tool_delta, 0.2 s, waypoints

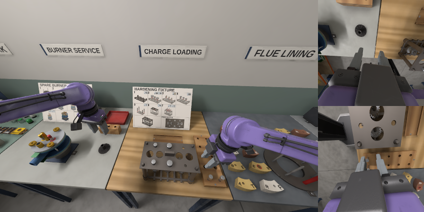R 205 465 203, -21 98 -1, -5 0 100, 32. L -283 416 325, 0 100 0, 98 0 -19, 47. Base. Camera 1483, 0 63 78, 100 0 0

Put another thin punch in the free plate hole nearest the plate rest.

R463482526509505463501 L500500500500499500500 B500500501
